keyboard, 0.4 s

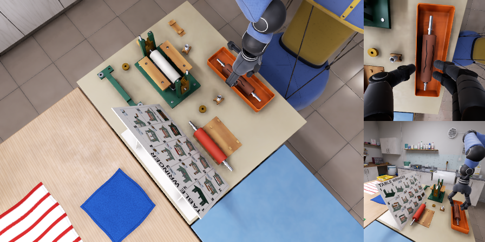R 191 1019 437, 0 100 0, 74 0 67, 41, tips 0 -32 176, 15 32 178, -15 31 178. Base. Camera 1107, -3 97 25, 100 3 0

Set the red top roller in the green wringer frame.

> a44 r3 s96 e1
